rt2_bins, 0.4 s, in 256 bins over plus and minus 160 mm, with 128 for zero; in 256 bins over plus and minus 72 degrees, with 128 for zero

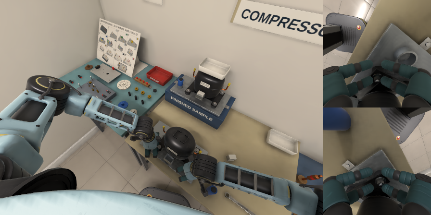R 272 -79 829, 13 8 -99, -51 86 0, 15, tips 19 -15 109, 19 15 109, -19 17 109, -19 -15 109. L 343 106 827, 2 -14 -99, 99 15 0, 14, tips 19 15 109, 19 -15 109, -19 -15 109, -19 15 109. Base. Camera 121 17 1494, 58 13 -80, 22 -97 0

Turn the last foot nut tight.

0 112 120 127 128 128 128 221 128 128 128 128 128 128 128 128 128 128 128 128 129 128 128 128 128 128 223 128 128 128 128 128 128 128 128 128 128 128 128 128 128 128
